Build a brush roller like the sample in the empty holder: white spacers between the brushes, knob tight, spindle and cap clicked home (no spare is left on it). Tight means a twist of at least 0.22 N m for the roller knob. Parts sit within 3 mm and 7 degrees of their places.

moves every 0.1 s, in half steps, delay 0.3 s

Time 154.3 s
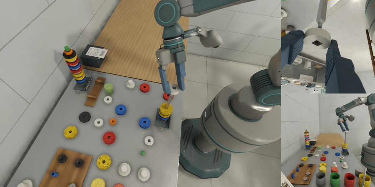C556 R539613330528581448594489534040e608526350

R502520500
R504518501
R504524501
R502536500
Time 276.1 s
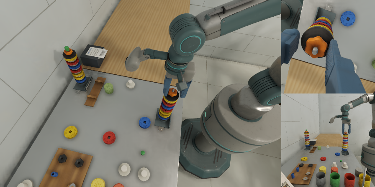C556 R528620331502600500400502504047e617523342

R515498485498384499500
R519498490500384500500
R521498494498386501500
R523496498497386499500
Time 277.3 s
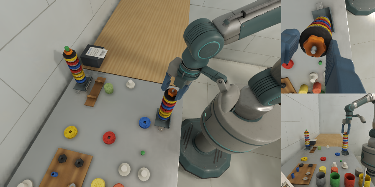C556 R538620329501600500587499451047e625522342

R500498520502386500500
R496498518502388500500
R490498511500406500500
R488498504500430500500
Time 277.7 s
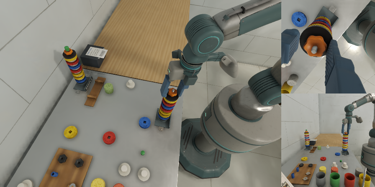C556 R538620333501600500594499533047e626522343

R494498500502462501500
R501498499501486501500
hold
hold
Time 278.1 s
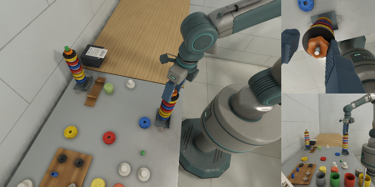C556 R536620334501600500564499577047e624522343

R501498502500502500460
R501498502500502500460
R503498500500500500460
R503496500500500500470
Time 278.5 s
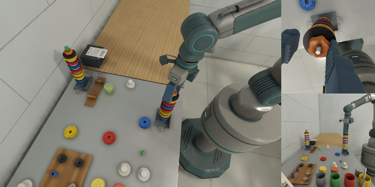C556 R536620334501600500564499577046e624522343

R503496500500506500500
R506498498500532500500
R508498493500566500500
R507498490500592500500
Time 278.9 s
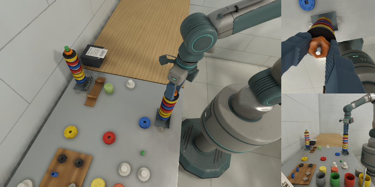C556 R536620334501600500564499577029e624522343

R507498488500606500500
R504498487499614502500
R503498486500616500500
R500498486500616500500
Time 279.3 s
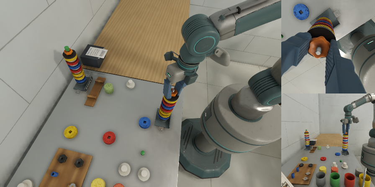C556 R537620332501600501597499524029e624522343

R498498488500616500500
R495498489500616500500
R494498492500614500500
R491498495500614500500
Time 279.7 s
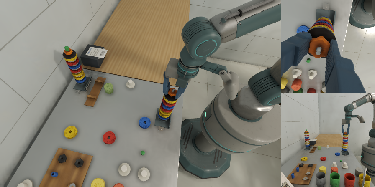C556 R536620329501600500587499451029e624522342

R490498497500616500500
R490498499500616500500
R492498503500616500500
R492498505500616500500
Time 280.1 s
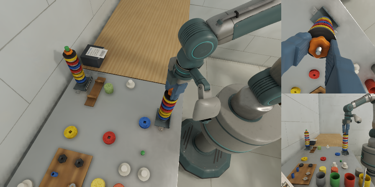C556 R533620328501600500511500401029e621522341

R494498508500616500500
R496498509500616500500
R498498510500610500500
R501498508500584500500
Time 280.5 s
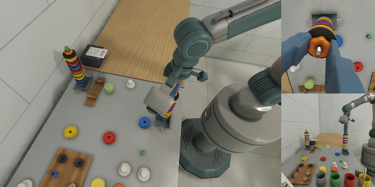C556 R530620329501600500432500427029e619523341

R502498505500556500500
R503498503501542498500
R504498503500540498500
R504498502500538500500
